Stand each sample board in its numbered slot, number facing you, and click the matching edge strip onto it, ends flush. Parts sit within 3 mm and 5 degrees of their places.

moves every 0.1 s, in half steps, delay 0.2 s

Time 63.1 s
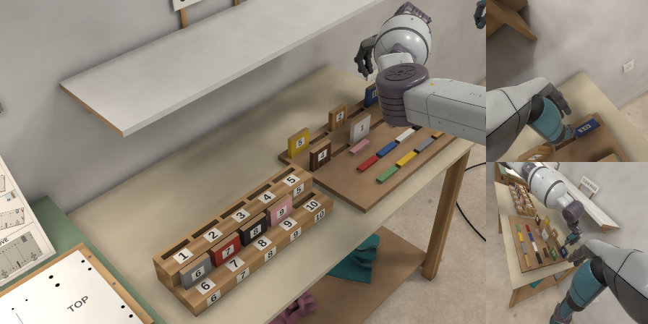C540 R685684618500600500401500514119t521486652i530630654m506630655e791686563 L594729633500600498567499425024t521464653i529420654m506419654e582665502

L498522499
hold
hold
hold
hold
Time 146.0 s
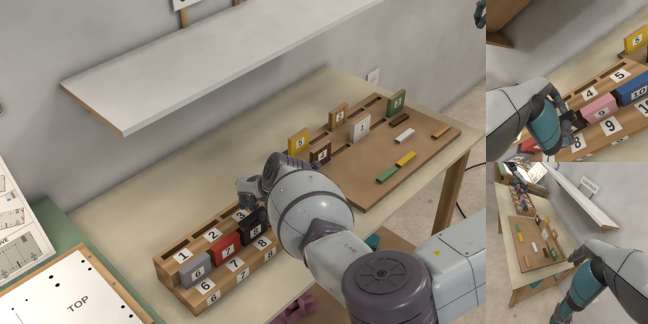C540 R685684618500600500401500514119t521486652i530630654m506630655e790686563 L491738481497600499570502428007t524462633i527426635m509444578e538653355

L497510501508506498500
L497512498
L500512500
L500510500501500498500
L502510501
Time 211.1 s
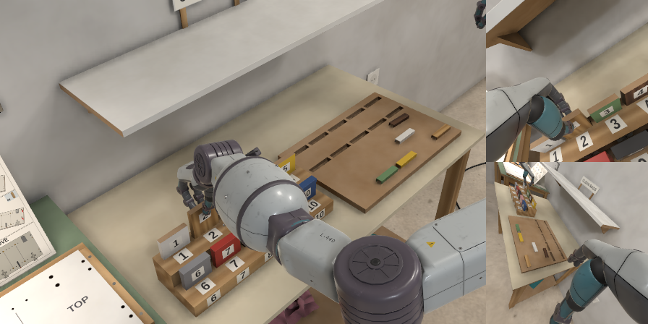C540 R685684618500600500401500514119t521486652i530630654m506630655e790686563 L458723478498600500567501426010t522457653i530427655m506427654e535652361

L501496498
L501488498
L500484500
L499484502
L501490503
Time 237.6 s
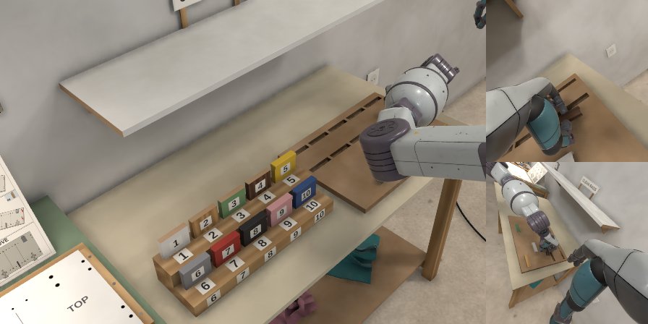C540 R685684618500600500401500514119t521486652i530630654m506630655e790686563 L609754602500600500562500421006t524461633i527426635m509445579e568688480

L438456452e442474449
L417456432e427476427
L402454421e422472412
L395458415498498499500e424472401
L393460414498496499500e430472398
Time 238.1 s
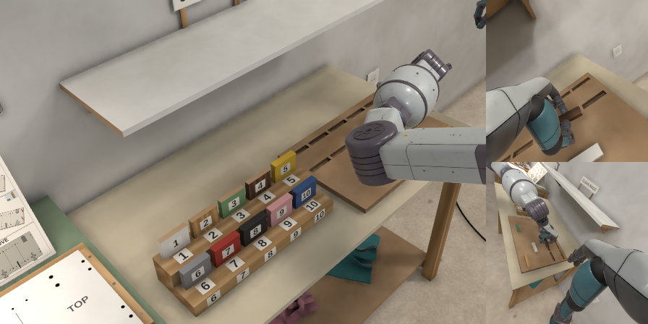C540 R685684618500600500401500514119t521486652i530630654m506630655e790686563 L595744591499600501562501421006t524461633i527426635m509445579e553682466

L391462413500496500500e437470395
L391466413e441470391
L391466413500496500500e449468391
L391470413500496500500e456470390
L391468413502496501500e463468390
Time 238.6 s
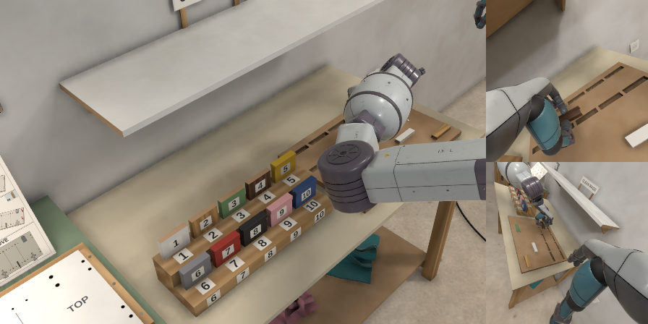C540 R685684618500600500401500514119t521486652i530630654m506630655e790686563 L568734569499600501564502423006t524461633i527426635m509445579e537675439

L390470412501496503500e470468389
L390470412499494502500e475468392
L391472413500494500500e481468394
L391474413e488468395
L390474412502498501500e494466396
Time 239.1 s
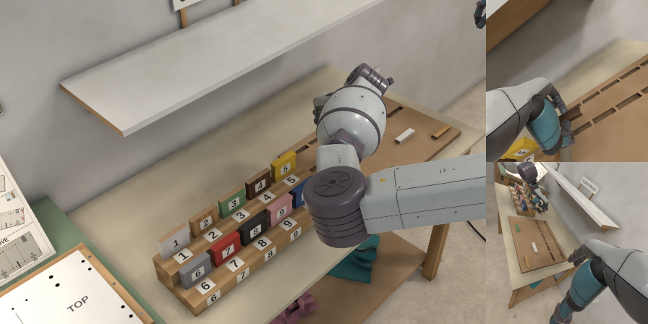C540 R685684618500600500401500514119t521486652i530630654m506630655e790686563 L543727549497600502566503425006t524461633i527426635m509445579e531668416

L390476412500498500500e498468401
L390480412500496500500e502470406
L390484414e505472412
L396490417e508474423
L410498428e510482436
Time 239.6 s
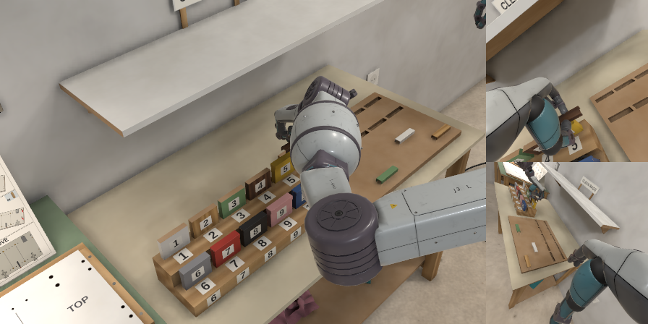C540 R685684618500600500401500514119t521486652i530630654m506630655e790686563 L512720525497600503569504427006t524461633i527426635m509445579e529659386

L426506440e510490452
L452518460e507498469
L471524478
L486530492
L495528497
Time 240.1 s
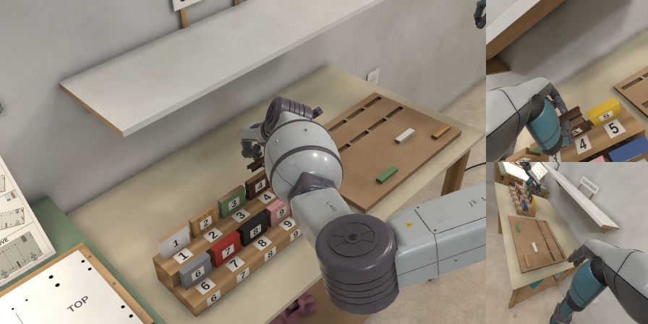C540 R685684618500600500401500514119t521486652i530630654m506630655e790686563 L493722509498600503569504427006t524461633i527426635m509445579e531656375

L502520501
L502508501
hold
hold
hold
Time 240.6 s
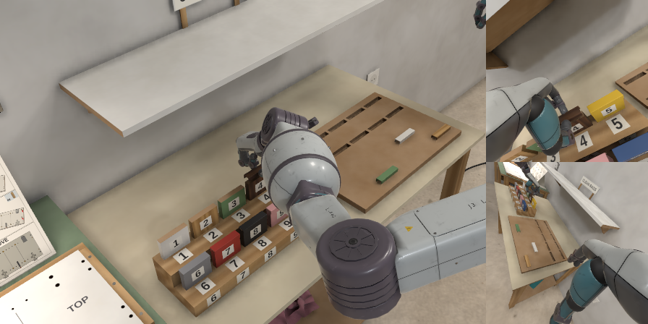C540 R685684618500600500401500514119t521486652i530630654m506630655e790686563 L492726509497600503569504428006t524461633i527426635m509445579e531658375

L500506500502498501500
L500512500502494501500
L501516498
L500512500t501495499i501506497
L500510500
L500510500
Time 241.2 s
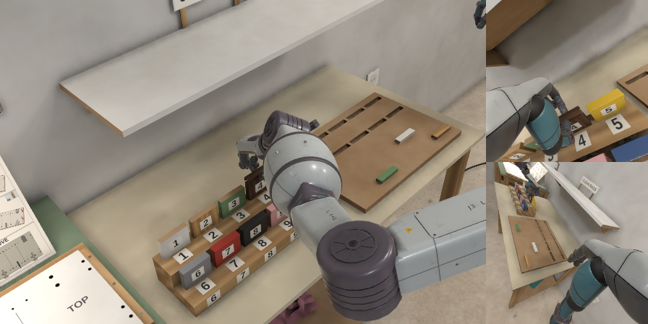C540 R685684618500600500401500514119t521486652i530630654m506630655e790686563 L492729509497600503571505429006t524461633i527426635m509445579e532659375

L500510500
L500510500
hold
hold
hold
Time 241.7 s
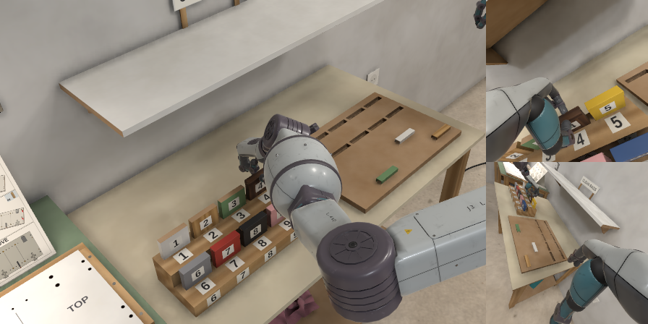C540 R685684618500600500401500514119t521486652i530630654m506630655e790686563 L492731509497600504571505429006t524462633i527426635m509445579e532660375

L500502500t501489496i502511494m500500502
Lt503481492i504518490
L500506500t503476488i505522486m500500501
L500508500
L501516498t503477489i505523486m500500499
L501524498
L501530498
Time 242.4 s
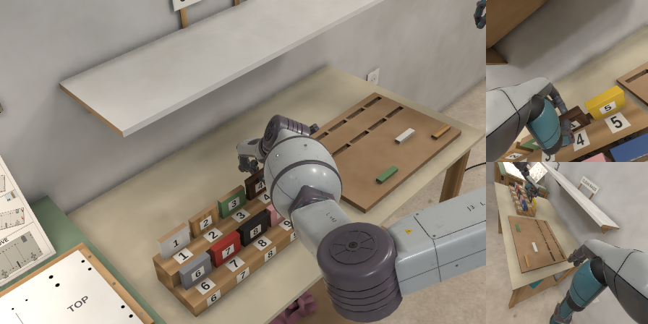C540 R685684618500600500401500514119t521486652i530630654m506630655e790686563 L492731509496600504571505429004t524460632i527426635m509445580e532661375

L501538498
L500536500
L501536498
L500522500i504522489m500499499e498498503
L500508500
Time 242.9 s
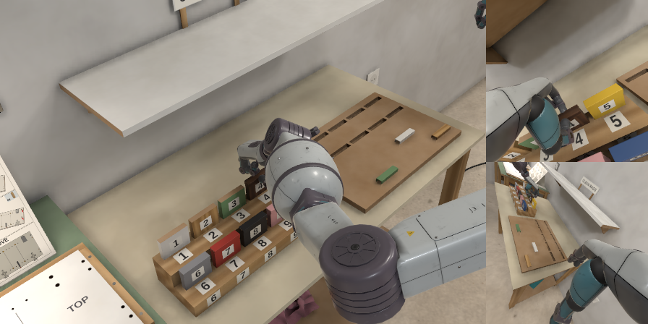C540 R686684618500600500401500514119t521486652i530630654m506630655e790686563 L492732509496600505571506430003t524459630i527426633m509445579e532662375

L500498500
L500490500
L500488500
L500488500
L502492501t503477488i503523486
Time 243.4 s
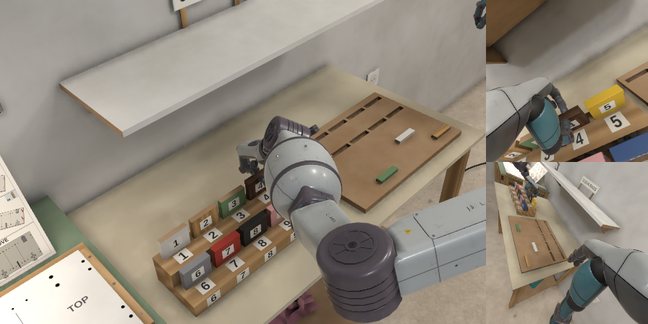C540 R685684618500600500401500514119t521486652i530630654m506630655e790686563 L492731509497600504571505430004t524459632i528426635m509444579e532660375

hold
hold
hold
hold
L500502500
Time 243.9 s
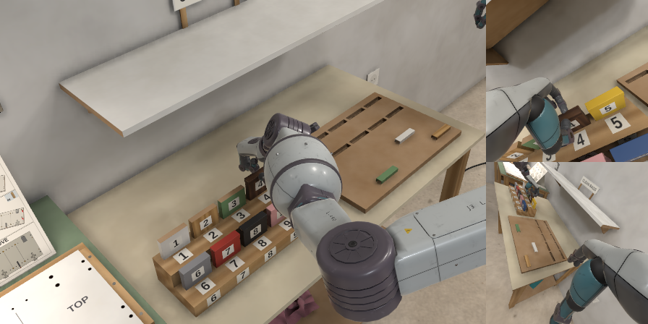C540 R685684618500600500401500514119t521486652i530630654m506630655e790686563 L492730509496600504571505430004t524459632i529426635m509444578e532660375

L500506500
L500508500
L500510500t503483492i502518490
Lt501494497i500507497
Lt500501500i501500500
hold
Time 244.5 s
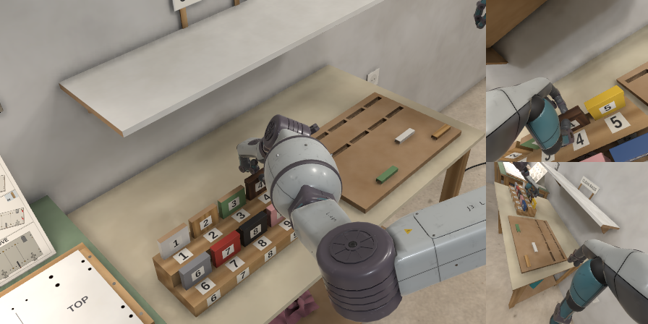C540 R685684618500600500401500514119t521486652i530630654m506630655e790686563 L492731509497600504571505430004t524459632i527426635m509444578e532660376

Li501499500
Lt500500499
Lt500502499i500498499
Lt501507502i499492499m500501504
Lt500509501i498490499m500502509
Lt500505501i497494500m500502509
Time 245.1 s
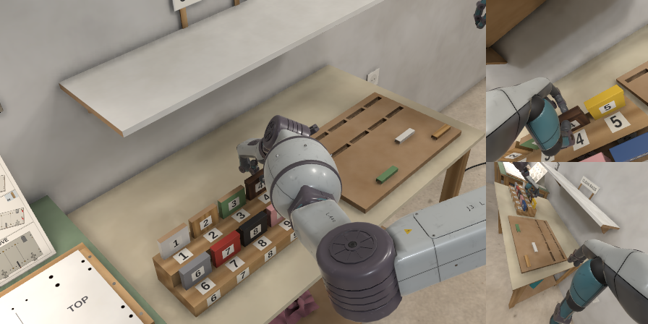C540 R685684618500600500401500514119t521486652i530630654m506630655e790686563 L492731509497600504571505429009t524463632i528423635m509444579e532660376

Lt500499500m500501508
Li499501500m500500506
L500498500i500501500
hold
L500494500
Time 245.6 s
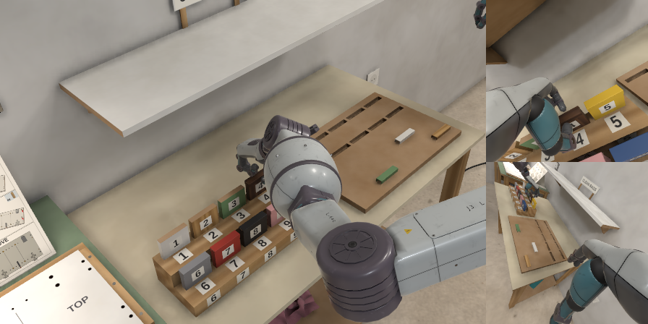C540 R685684618500600500401500514119t521486652i530630654m506630655e790686563 L492731509497600503571505429016t524467633i525416635m509446592e532660376

L501482498
L503468499
L512468503
L529474506
L557484513e498494503
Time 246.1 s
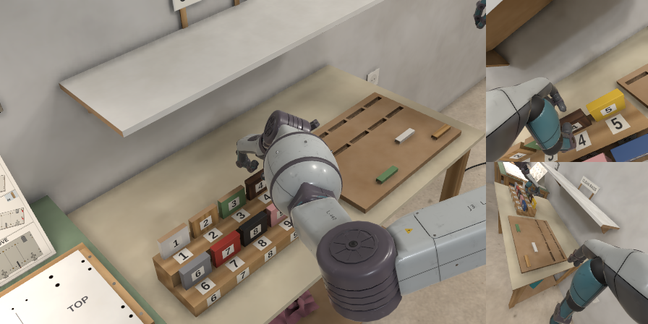C540 R685684618500600500401500514119t521486652i530630654m506630655e790686563 L493726509497600504571505429016t524467633i526416635m509446592e532659375

L583490521e498498508
L603498526498502499500
L611506528
L614512530498502499500
L613516532497502498500e496522542
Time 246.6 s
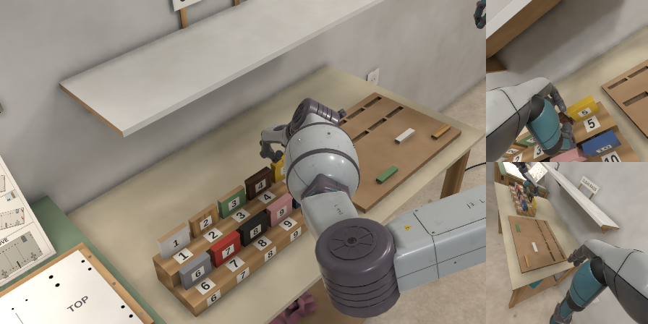C540 R685684618500600500401500514119t521486652i530630654m506630655e790686563 L514724514497600503570505429016t524467633i526416635m509446592e531660378

L613520532497504498500e495520548
L612520534497504498500e497524556
L612526534498504496500e499534560
L609526536498504496500e502536567
L611534536e504540572
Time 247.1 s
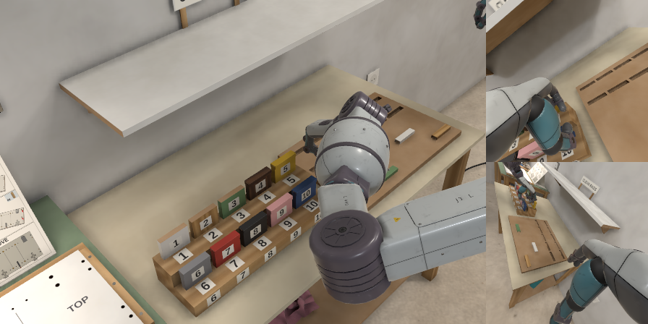C540 R685684618500600500401500514119t521486652i530630654m506630655e790686563 L543729522498600502568503427016t524467633i526416635m509446592e531667390

L609532536498502499500e508540577
L609536536498502499500e513544580
L604540536498502499500e519548578
L600546536498502499500e523552579
L590550532e527550572
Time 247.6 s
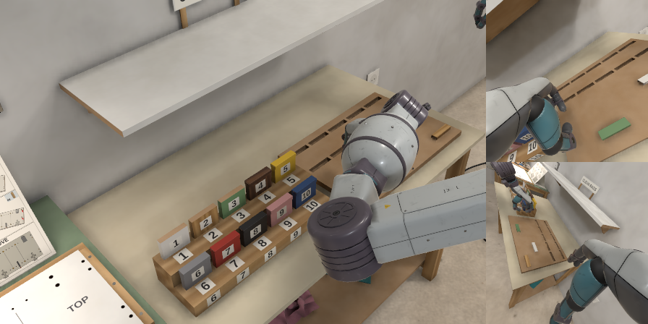C540 R685684618500600500401500514119t521486652i530630654m506630655e790686563 L568737530500600501567501426016t524467633i526416635m509446592e532675405

L569550525
L544546517
L519544507
L505536503
L498522499
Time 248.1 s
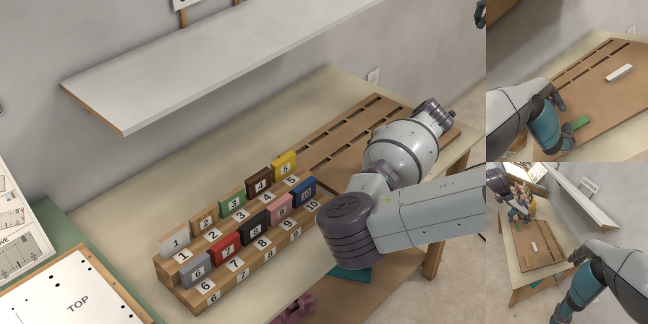C540 R685684618500600500401500514119t521486652i530630654m506630655e790686563 L586750537500600500567500425016t524467633i526416635m509446592e539688421

hold
hold
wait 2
L498510499
L498520499e501502498
L498530499e501506498
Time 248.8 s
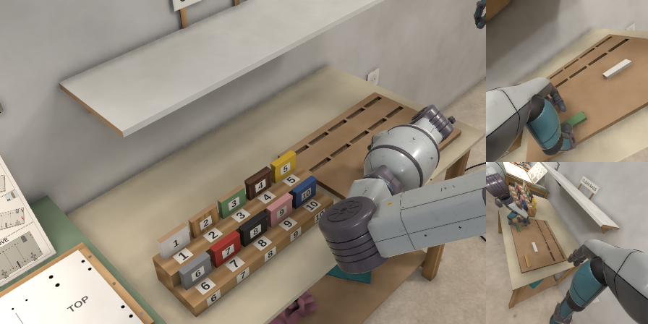C540 R685684618500600500401500514119t521486652i530630654m506630655e790686563 L586753537500600500567500425016t524467633i526416635m509446592e540690420

L499530502i500501500
L500528500t500496500i500504500
L500520500
L500512500i500504501
L500506500t500498500i500504501
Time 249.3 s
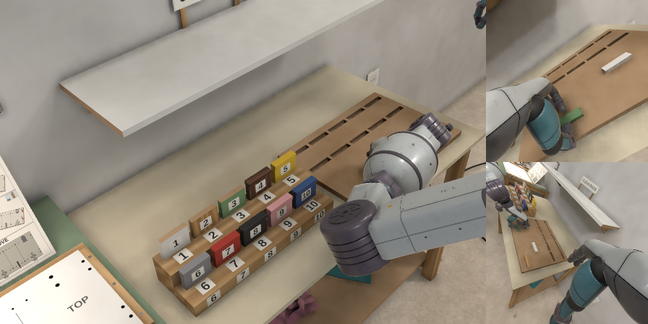C540 R685684618500600500401500514119t521486652i530630654m506630655e790686563 L586759537500600500567500426013t524465633i526419635m509446592e541692420

Lt500498500i500504501
Lt500498500i501505500
Lt500498500i501505500
Lt500501500i500501500
Lt500499498i500501499m500500499
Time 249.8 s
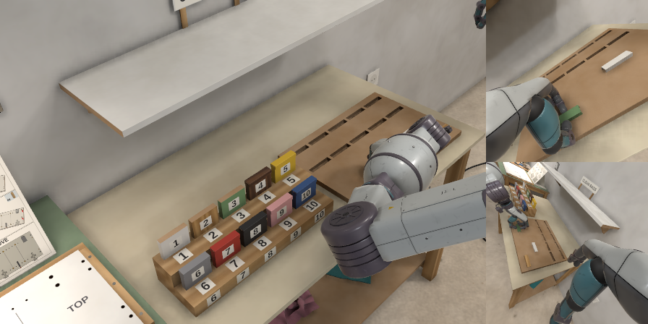C540 R685684618500600500401500514119t521486652i530630654m506630655e790686563 L585760537500600500567500426007t524462634i527424635m509446592e541693420

Lt500496497i500503498m500501496
L501498498
L501492498t501495499i501505499m500500496
L500482500m500500496
L500476500m500500496
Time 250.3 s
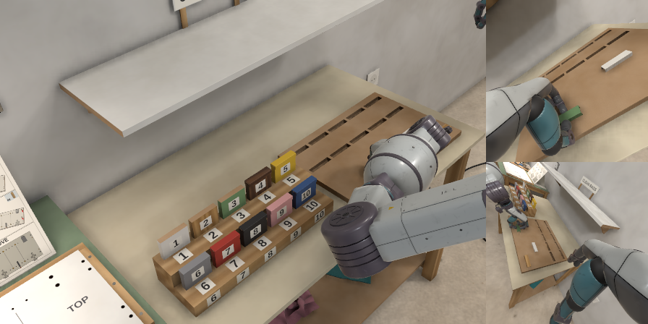C540 R685684618500600500401500514119t521486652i530630654m506630655e790686563 L586760537500600500567500426005t524461632i527425634m509447589e541693419

L500474500t501495499m500500496
L500478500i501505498m500500496e494484503
L500486500
Lm500499497
hold
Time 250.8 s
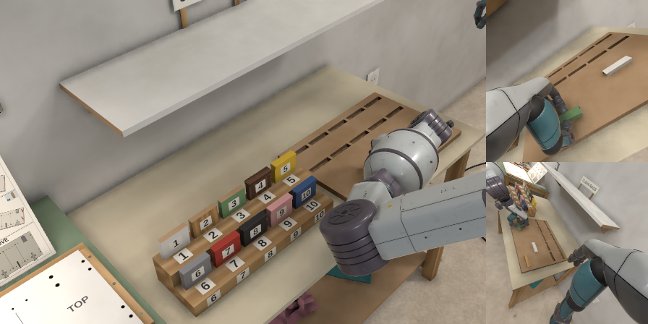C540 R685684618500600500401500514119t521486652i530630654m506630655e790686563 L586755537500600500567500425005t524461633i527425635m509446582e540690420

L500498500
Lm500499498
hold
L494494499
L485484494
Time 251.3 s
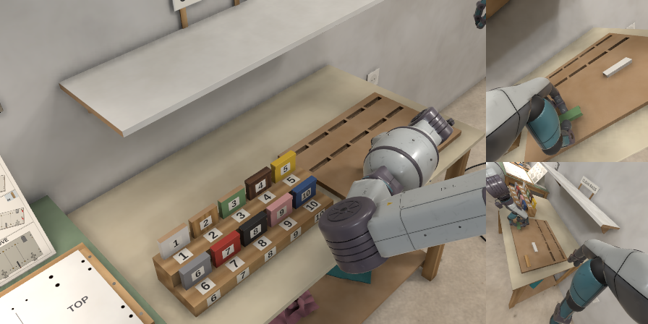C540 R685684618500600500401500514119t521486652i530630654m506630655e790686563 L586754537500600500567500425005t524461633i527425635m509445580e540690420

L465472484
L445464475
L424460467e474454438
L413460462e473448428
L406462458e478448424
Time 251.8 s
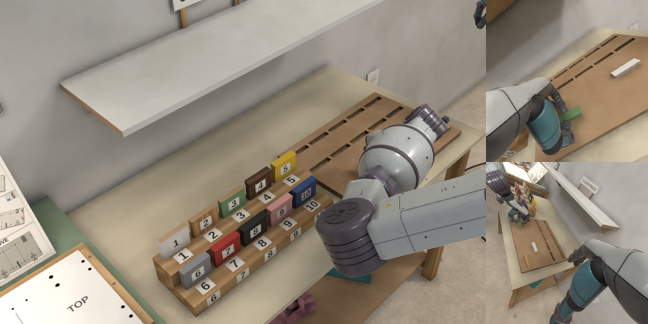C540 R685684618500600500401500514119t521486652i530630654m506630655e790686563 L577748533500600500567500426006t524461633i527425635m509445578e536683411

L404464457e483452423
L402464458500498500500e487452423
L402466458500496500500e492456428
L402466458e495458430
L402468458502498501500e498460433
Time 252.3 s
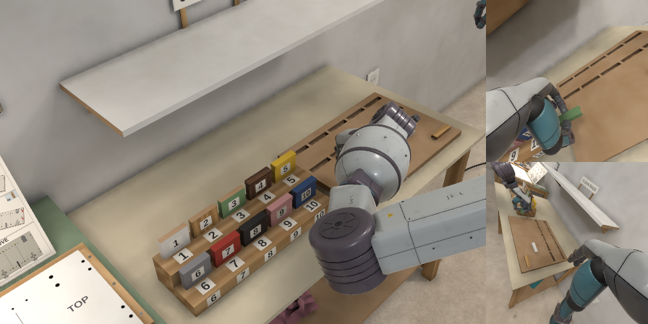C540 R685684618500600500401500514119t521486652i530630654m506630655e790686563 L553739523500600500567500426006t524461633i527425635m509445578e532671392

L401470460502496501500e500460437
L401470460e503464444
L401470460500496500500e504466449
L401472460e504468454
L400470462501498503500e505470456
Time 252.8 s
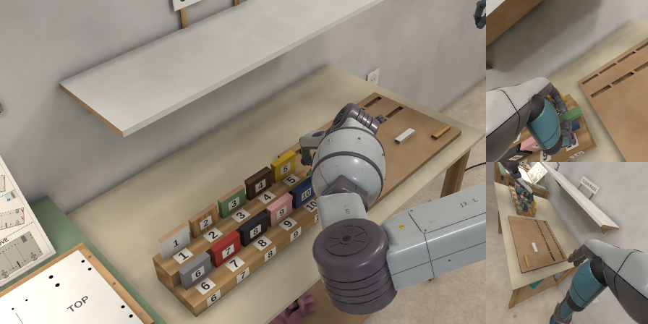C540 R685684618500600500401500514119t521486652i530630654m506630655e790686563 L528731512499600501569501428006t524461633i527425635m509445578e532661377

L400472462501498503500e505474464
L400474462502498501500e506476466
L397474462
L397478462502498501500
L397480462
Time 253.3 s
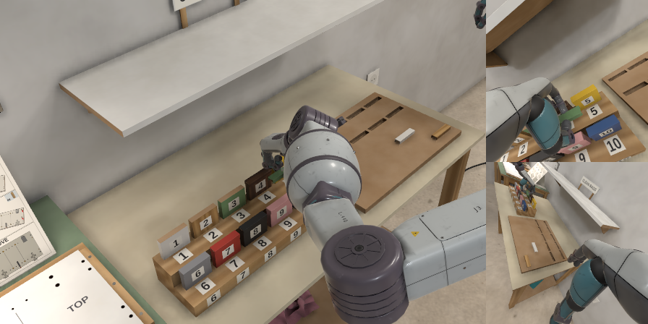C540 R685684618500600500401500514119t521486652i530630654m506630655e790686563 L505724503498600501570502429006t524461633i527425635m509445578e533656369

L404488466
L417496472e498490499
L438506479
L460514488
L481524493
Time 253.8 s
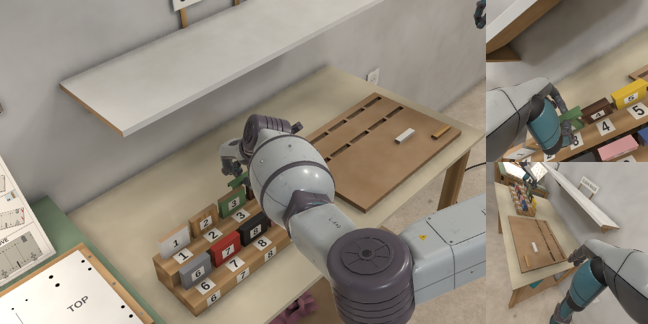C540 R685684618500600500401500514119t521486652i530630654m506630655e790686563 L479721494498600502571502429006t524461633i527425635m509445578e533652366

L492530498
L498526499
hold
hold
hold
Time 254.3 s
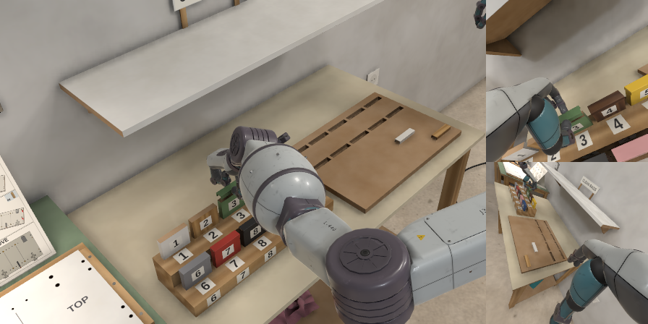C540 R685684618500600500401500514119t521486652i530630654m506630655e790686563 L475727493498600502571502430006t524461633i527425635m509445578e533654366

hold
hold
L499506502498500499500
L499510502
L501512503498500499500
L500512500
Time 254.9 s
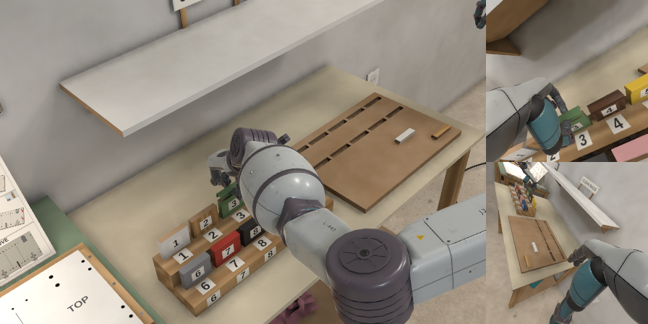C540 R685684618500600500401500514119t521486652i530630654m506630655e790686563 L475727493498600501571502430006t524461633i527425635m509445578e533655367

L500510500
L501510498
L500510500
L500510500
hold
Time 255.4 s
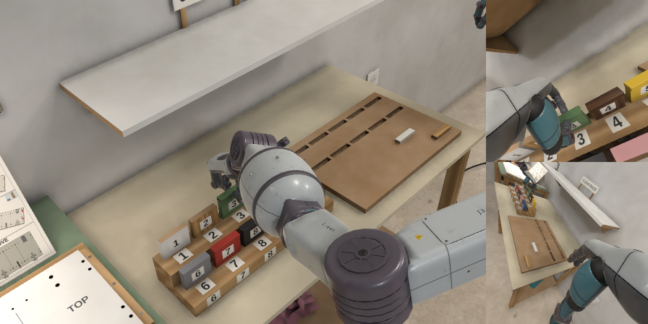C540 R685684618500600500401500514119t521486652i530630654m506630655e790686563 L475730493499600501571501430006t524461633i527425635m509445578e533656368

hold
hold
Lt502489496i501511495m500500502
L500502500t503481491i503518490
L500506500t504477488i504522487
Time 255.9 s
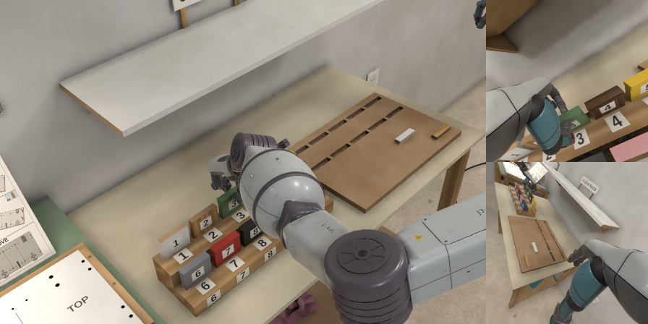C540 R685684618500600500401500514119t521486652i530630654m506630655e790686563 L475731493499600501571502430005t524461633i527426635m509445579e533656368

L500508500i505522487m500500499
L501514498t504476488
L501522498i504523487
L501532498
L500538500
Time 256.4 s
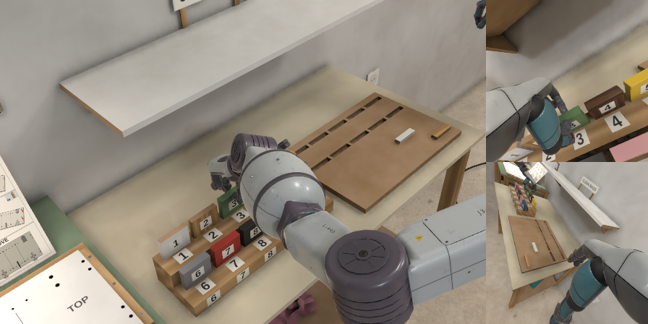C540 R685684618500600500401500514119t521486652i530630654m506630655e790686563 L475731493498600501571502429005t525461633i527426635m509445579e533656368

L500542500t503476488
L501536498
L501522498
L501508498497500498500e498492503
L500498500
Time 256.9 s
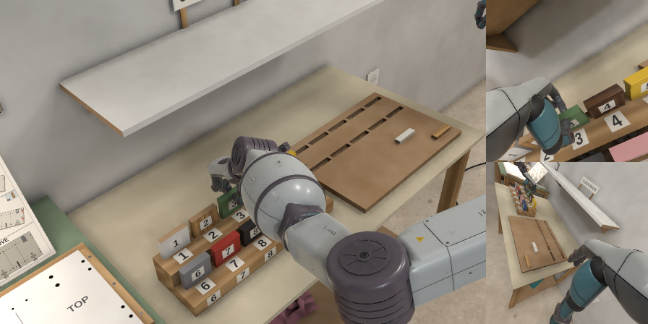C540 R686684618500600500401500514119t521486652i530630654m506630655e790686563 L475732493498600502571503430003t524459631i527427633m509445579e533657368

L500490500
L501488498
L501486498
hold
hold
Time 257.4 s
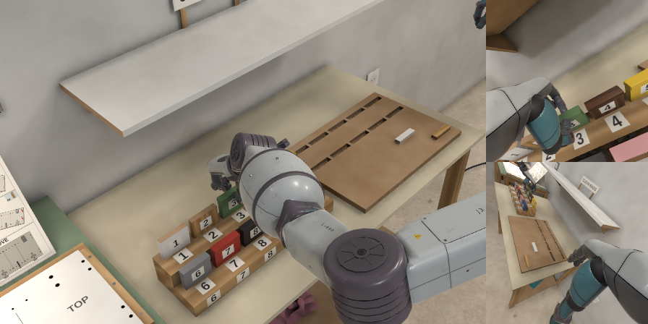C540 R685684618500600500401500514119t521486652i530630654m506630655e791686563 L475730493499600501571501430004t524459632i527427635m509445579e533655368

hold
hold
L500500500
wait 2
L500502500
L500506500
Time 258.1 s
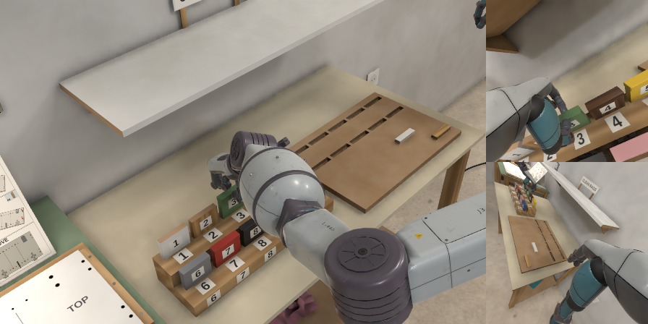C540 R685684618500600500401500514119t521486652i530630654m506630655e790686563 L475730493499600501571501430004t524459632i527427635m509445579e533655368

L500510500
L500510500t502482492i503517491
L500506500t501494498i501506498
Lt500501500i501500500
hold
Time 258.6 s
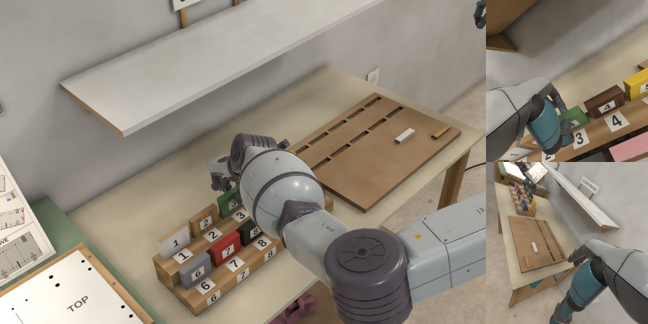C540 R685684618500600500401500514119t521486652i530630654m506630655e790686563 L475732493499600501571501430004t524460633i527426635m509445579e533656368

Lt500500499i500500499
Lt500500499i499500499
Lt500502500i499497500
Lt501506501i499492500m500501504
Lt501508502i499490500m500501508
Lt500505500i499494500m500502509
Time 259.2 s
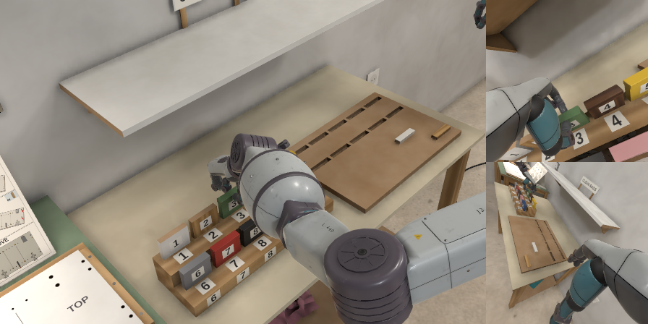C540 R685684618500600500401500514119t521486652i530630654m506630655e791686563 L475732493499600500571501430011t524465633i526421635m509445580e533656368

Lt500500499i500499500m500500508
Lt500498499m500499506
L500498500t500498500
hold
L500494500
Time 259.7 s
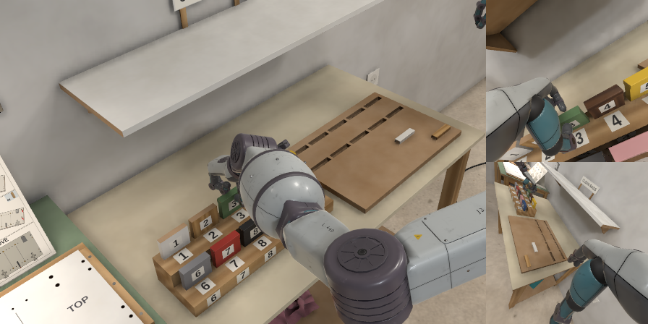C540 R685684618500600500401500514119t521486652i530630654m506630655e791686563 L475732493499600500571501430017t524468633i526416635m509445592e533656368

L500482500
L502468501
L512468507
L529476515
L551484528
